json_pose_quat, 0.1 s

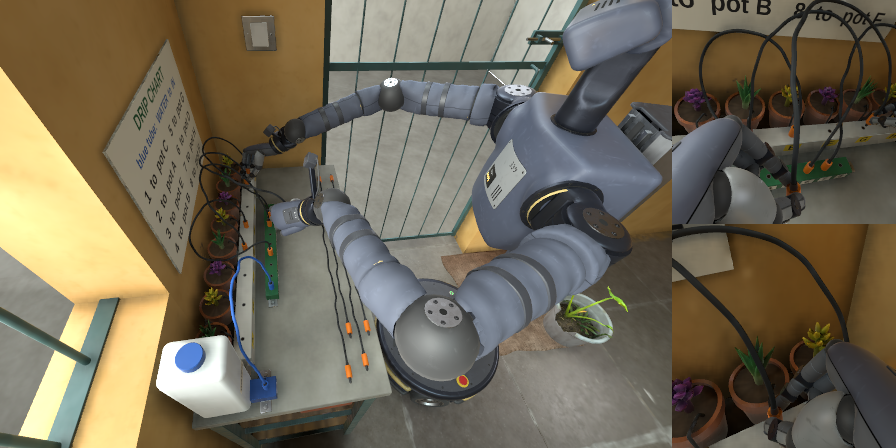R 802 -131 100, 26 56 -78, 91 -41 1, 2, tips 16 35 125, 16 58 126, 7 45 62, -10 43 56, -22 42 51. L 607 64 184, 10 -71 -70, -92 -34 20, 2, tips 18 -35 125, 16 -58 126, 7 -45 62, -10 -43 56, -22 -42 51. Base. Camera 445 585 751, 5 -66 -75, -99 -14 6
{"right": {"position": [0.802, -0.131, 0.100], "rotation": [0.173, -0.792, -0.515, -0.279], "gripper": 0.002, "thumb": [0.016, 0.035, 0.125], "index": [0.016, 0.058, 0.126], "middle": [0.007, 0.045, 0.062], "ring": [-0.010, 0.043, 0.056], "little": [-0.022, 0.042, 0.051]}, "left": {"position": [0.607, 0.064, 0.184], "rotation": [0.293, 0.777, -0.496, 0.254], "gripper": 0.002, "thumb": [0.018, -0.035, 0.125], "index": [0.016, -0.058, 0.126], "middle": [0.007, -0.045, 0.062], "ring": [-0.010, -0.043, 0.056], "little": [-0.022, -0.042, 0.051]}, "base": [0.000, 0.000, 0.000]}

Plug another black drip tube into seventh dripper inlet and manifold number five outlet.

{"right": {"gripper": 0.000, "thumb": [0.018, 0.050, 0.120], "index": [0.018, 0.044, 0.121], "middle": [0.007, 0.045, 0.063], "ring": [-0.010, 0.042, 0.056], "little": [-0.021, 0.042, 0.051]}, "left": {"gripper": 0.000, "thumb": [0.018, -0.050, 0.120], "index": [0.018, -0.042, 0.120], "little": [-0.021, -0.041, 0.051]}}
